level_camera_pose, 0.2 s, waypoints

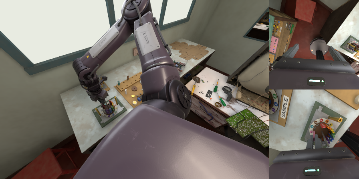R -214 516 316, 1 100 1, 94 0 -35, 5. L -473 277 -42, 0 100 0, 45 0 89, 110. Base. Head -63 50. Camera 613, 0 77 64, 100 0 0
R446629329501600501594500465005 L382569240500600500545500589110 B500500500 E500500

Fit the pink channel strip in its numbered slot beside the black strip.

R446630329500600501594500465000
